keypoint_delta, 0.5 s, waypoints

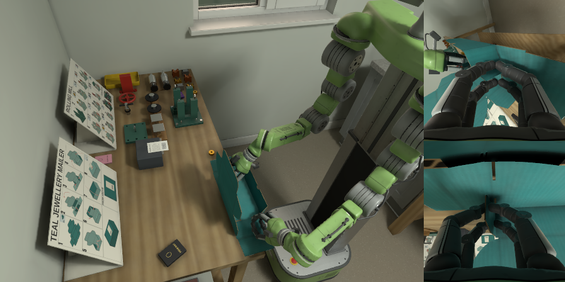R 93 1000 729, -58 79 -18, 26 -2 -96, 0, tips 18 -16 143, 18 -3 141, -18 4 145, -18 -8 146. L 213 990 532, -40 59 70, -8 74 -67, 0, tips 18 8 146, 18 -5 147, -18 0 144, -18 15 145. Base. Camera 1893, 3 72 69, 100 -4 0

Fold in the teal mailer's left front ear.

R500506500501501500501501500t500512494i500487493m500472481r500533478 L486504574517504504513503503t500498499i500505498m500501499r500500500 B500500500
